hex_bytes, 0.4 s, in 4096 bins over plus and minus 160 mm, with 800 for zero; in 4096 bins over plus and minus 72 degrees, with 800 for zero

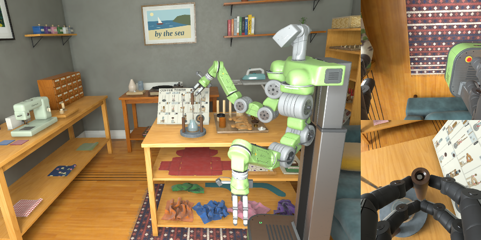R 80 402 1867, -64 73 24, 35 0 94, 14, tips 18 -14 147, 18 15 147, -18 5 144, -18 -6 144. L 197 671 892, -1 100 0, 14 0 99, 126, tips 18 74 147, 18 -74 147, -18 -74 147, -18 74 147. Base. Camera 685, -2 31 95, 100 5 0

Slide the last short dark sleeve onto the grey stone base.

5277F4B0D800800800FF2800800800800800800800800800800800800800800800800800800000800800800800800800800800800800800800800800800
